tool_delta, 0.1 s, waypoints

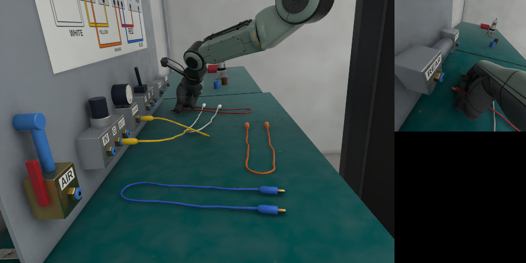R -96 283 1004, -41 91 1, 17 6 98, 0, tips 22 44 126, 25 69 128, 8 53 79, -13 50 71. Base. Camera 280, -3 34 94, 100 8 0

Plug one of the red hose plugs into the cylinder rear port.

R500500500501500500500t502509496i502492495m500500498r500501497 B500500500
